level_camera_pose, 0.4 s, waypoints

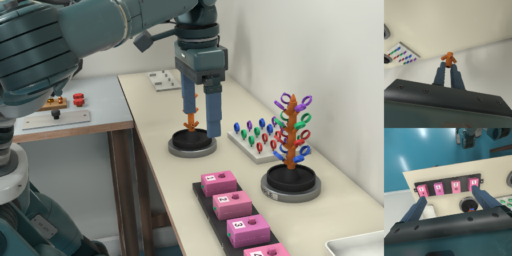R 1 288 769, 0 100 0, -32 0 95, 110. L 28 310 1520, 47 86 -20, 40 0 92, 14. Base. Camera 515, -2 37 93, 100 5 0
R500572442500600500468500595110 L507578630547586480540500592014 B500500500

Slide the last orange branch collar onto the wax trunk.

L508570593538584463567503574008
